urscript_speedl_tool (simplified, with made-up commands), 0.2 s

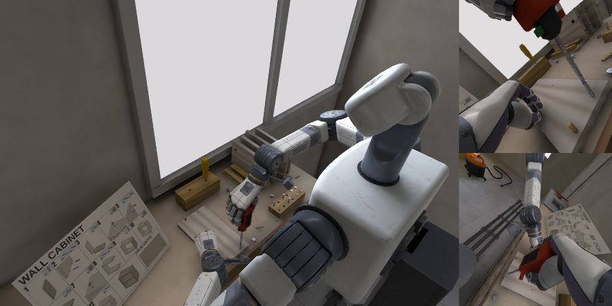R 77 833 667, -2 100 -1, -73 -2 -68, 36, tips 15 23 124, 21 73 125, 4 74 125, -12 69 121, -28 71 109. L -39 998 669, -10 90 42, 21 43 -88, 2, tips 15 -39 124, 24 -56 125, 6 -56 125, -10 -41 66, -21 -39 59. Base. Camera 1031, 2 64 77, 100 -4 0

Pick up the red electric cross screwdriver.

right: speedl(in_tool([0.000, 0.000, 0.000, 0.00, 0.00, 0.00]), a=5)
right: rq_move(198)
right: set_thumb([0.000, 0.000, 0.000])
right: set_index([0.000, 0.000, 0.000])
right: set_middle([0.000, 0.000, 0.000])
right: set_ring([0.000, 0.000, 0.000])
right: set_little([0.000, 0.000, 0.000])
left: speedl(in_tool([0.000, 0.000, 0.000, 0.00, 0.00, 0.00]), a=5)
left: rq_move(199)
left: set_thumb([0.000, 0.000, 0.000])
left: set_index([0.000, 0.000, 0.000])
left: set_middle([0.000, 0.000, 0.000])
left: set_ring([0.000, 0.000, 0.000])
left: set_little([0.000, 0.000, 0.000])
set_base([0.000, 0.000, 0.00])
